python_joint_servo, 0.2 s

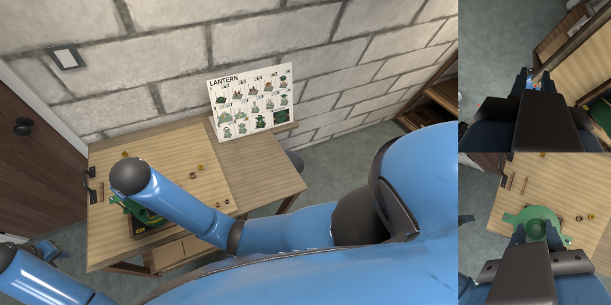R joints -49 21 117 -11 -109 14, 442 146 259, 44 24 -86, 49 -87 0, 42. L joints 41 -1 117 2 -107 -7, 363 454 90, 15 8 -98, 55 -83 1, 32. Torso joints 721. Base. Camera 96 -26 815, 52 -20 -83, -36 -93 0
right.servo_j([-0.860, 0.368, 2.043, -0.185, -1.905, 0.247])
right.gripper.move(0.042)
left.servo_j([0.721, -0.016, 2.046, 0.038, -1.861, -0.123])
left.gripper.move(0.032)
torso.move(0.721)
base.move(0.000, 0.000, 0.000)

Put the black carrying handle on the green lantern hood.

right.servo_j([-0.842, 0.371, 2.103, -0.207, -1.945, 0.241])
left.servo_j([0.626, 0.019, 2.026, 0.079, -1.759, -0.121])
